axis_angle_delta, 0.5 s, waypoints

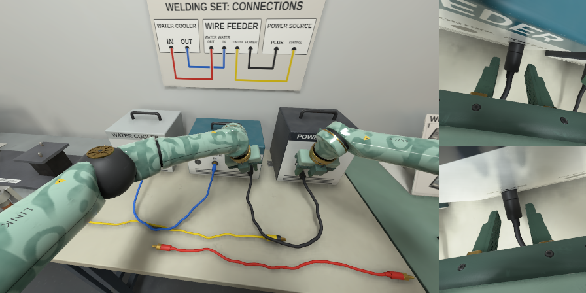R 603 -305 94, 36 -3 -93, -10 -99 -1, 37. L 622 -108 95, 36 -35 -86, -10 -94 33, 37. Base. Camera 171 0 526, 81 0 -59, 0 -100 0

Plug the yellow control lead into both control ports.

right position: -5.3 6.1 3.8; rotation: -0.01 0.00 -1.00 21.7
left position: -4.3 14.2 4.2; rotation: 0.20 0.02 0.98 21.9
base: 0.0 0.0 0.0
